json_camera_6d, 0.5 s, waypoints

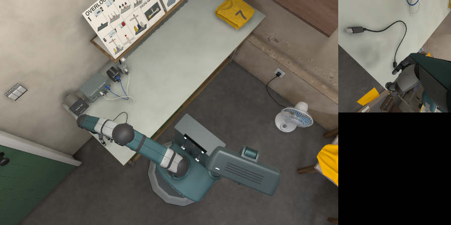R -369 180 1516, 7 87 48, 72 -38 58, 16, tips 15 25 124, 16 69 125, 6 43 74. Base. Camera 1583, -2 -31 -95
{"arm": {"position": [-0.369, 0.180, 1.516], "rotation": [-0.689, -0.305, 0.658, 0.721, -0.380, 0.579], "gripper": 0.016, "thumb": [0.015, 0.025, 0.124], "index": [0.016, 0.069, 0.125], "middle": [0.006, 0.043, 0.074]}, "base": [0.000, 0.000, 0.000]}

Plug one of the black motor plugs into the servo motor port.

{"arm": {"position": [-0.276, 0.161, 1.529], "rotation": [-0.093, -0.334, 0.938, 0.974, -0.225, 0.016], "gripper": 0.017, "thumb": [0.015, 0.024, 0.124], "index": [0.015, 0.069, 0.125], "middle": [0.006, 0.043, 0.075]}, "base": [0.000, 0.000, 0.000]}
